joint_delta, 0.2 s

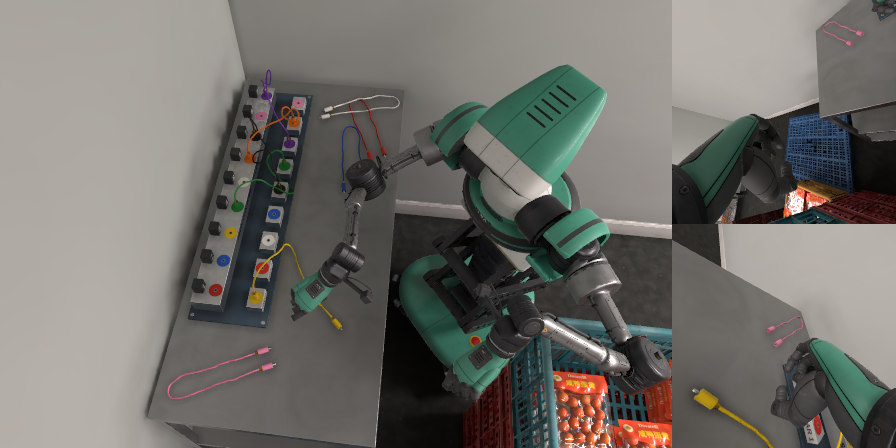R joints 77 16 -56 83 25 -86 33, 661 -51 87, 13 -22 -97, 98 19 8, 12, tips 17 28 106, 17 66 108, 7 43 74, -10 40 66, -22 39 59. L joints 110 75 -63 114 76 -97 24, 483 345 281, 2 26 -97, -100 9 0, 11, tips 17 -28 106, 18 -65 108, 6 -44 74, -10 -40 66, -22 -39 60. Torso joints 191. Base. Camera 846 467 1412, -25 -45 -86, -86 51 -2

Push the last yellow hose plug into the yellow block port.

R454513540554532504546500t500500500i500500500m500500500r500500500l500500499 L500500500500500500500501t500501500i500500500m500499500r500500500l501500501 B500500500
